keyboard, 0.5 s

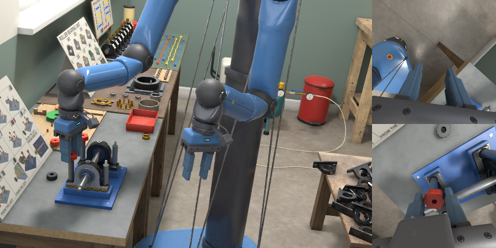R -273 703 1272, 0 100 0, 41 0 91, 38. L 85 653 1133, -8 99 -11, -90 -12 -42, 40. Base. Camera 832, 4 41 91, 100 -9 0

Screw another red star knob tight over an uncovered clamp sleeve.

R> r11 w1 z6
